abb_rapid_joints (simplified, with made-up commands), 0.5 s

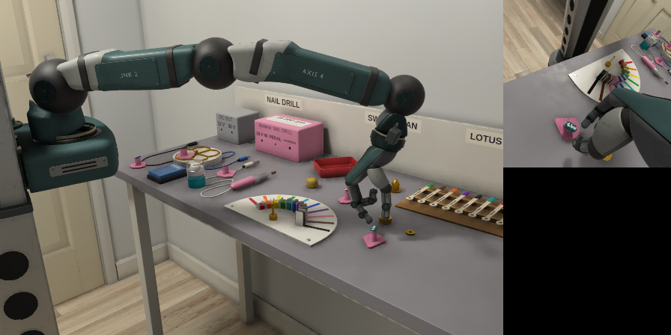R joints 39 77 30 89 -155, 547 -429 848, 8 -39 -92, -46 80 -38, 9, tips 15 30 124, 16 64 125, 6 43 74. Torso joints 624. Base. Camera -68 -1092 1273, 44 84 -34, 88 -48 -5
MoveAbsJ [38.9,77.0,29.7,89.4,-155.2], v10, fine, tool0;
g_MoveTo 8.5;
Set_thumb [15.2,30.0,123.9];
Set_index [15.7,63.9,125.4];
Set_middle [5.8,43.1,74.0];
Set_torso [624.1];
Set_base [0.0,0.0,0.0];

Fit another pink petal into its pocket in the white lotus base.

MoveAbsJ [40.4,74.8,37.1,82.6,-155.2], v60, fine, tool0;
g_MoveTo 8.9;
Set_thumb [15.3,29.7,123.9];
Set_index [15.3,63.1,125.4];
Set_middle [5.7,43.2,74.2];
